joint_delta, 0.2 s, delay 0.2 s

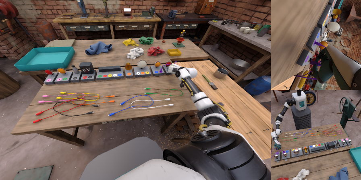R joints 17 52 78 57 -31 -85, 575 -626 876, 60 -65 -46, 69 72 -10, 2, tips 17 33 107, 18 56 108, 7 45 63, -10 43 56, -22 42 51. Torso joints 297. Base. Camera 99 -38 1391, 57 -27 -78, -39 -92 2

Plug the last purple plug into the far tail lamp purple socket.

R629422355500531454498t502513493i503487492m500500500r500500501l500500500 B500500500
